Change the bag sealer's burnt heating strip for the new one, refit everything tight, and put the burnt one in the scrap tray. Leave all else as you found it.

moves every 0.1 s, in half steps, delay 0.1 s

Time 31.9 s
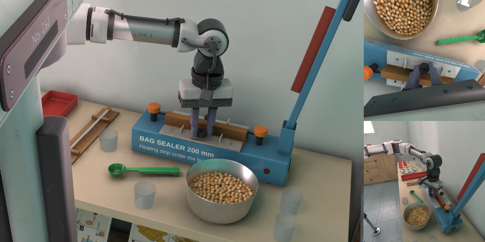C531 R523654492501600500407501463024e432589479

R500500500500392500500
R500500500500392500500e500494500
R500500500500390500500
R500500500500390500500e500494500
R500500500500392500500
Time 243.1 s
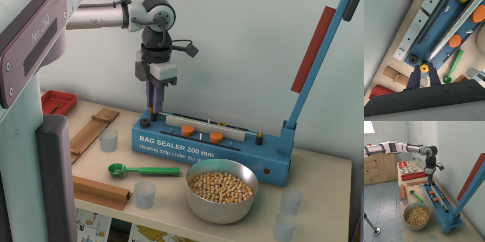C531 R495650511502600500534500406020e410593477

R498500501501610502500e501498502
R498500501501610502500
R498500501501610502500e501496502
R498500501501612502500
R498500501501612502500e501498502
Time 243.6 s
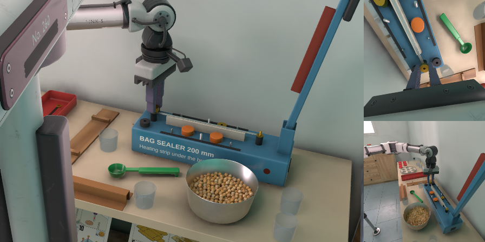C531 R495650510502600500436501423020e410593477

R498500501501610502500
R498500501501610502500e501496502
R498500501501610502500
R498500501501610502500e501496502
R498500501501608502500
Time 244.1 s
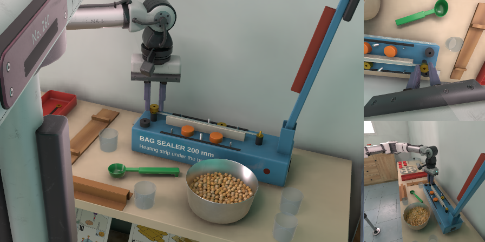C531 R495650510501600500401501517020e410593478

R500500503501594502500e501498502
R500500503501574502510
R500500503501546502509
R500500503501524502500
hold
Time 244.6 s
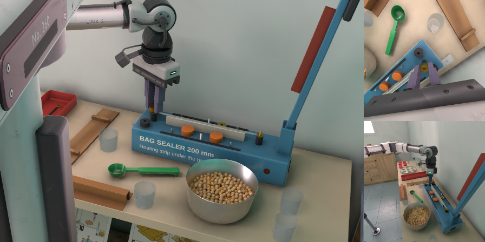C531 R495650511501600500434500575027e410593478

R502500499500502500500
hold
hold
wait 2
R499500498500470500500e498494501
R499500498500438500500
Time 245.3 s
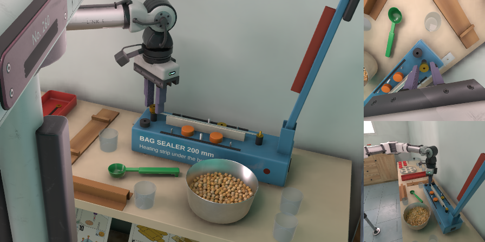C531 R495650511501600501434500575029e410593478

R500500500500414500500e498498501
R501502502502398499500
R501500502502392499500e498500501
R500500500500390500500
R500500500500390500500e500498500
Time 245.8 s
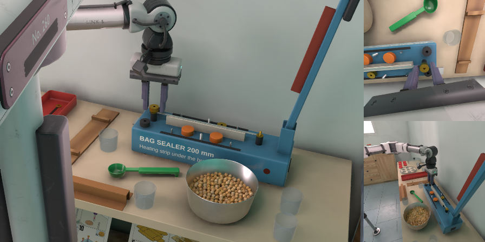C531 R495650511501600501400501496029e410593478

R500500500499390498500
R500500500499390498500e498498501
R500500500500390500500
R500500500500390500500e498498501
R500500500500390500500
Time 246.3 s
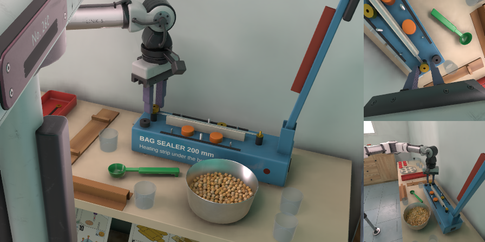C531 R495650511501600500453501412029e410593477

R500500500500390500500e498498501
R502500499500390500500
R500500500500390500500e498498501
R500500500500390500500
R500500500500388500500e498498501
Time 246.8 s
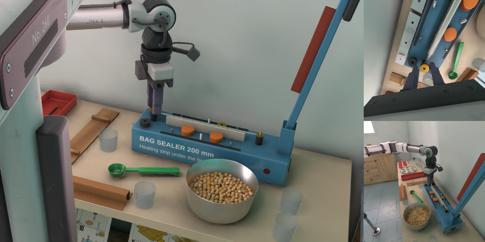C531 R495650511502600500543500410029e410593477

R500500500500388500500
R500500500500390500500e498498501
R500500500502390499500
R500500500502390499500e498498501
R500500500499390498500
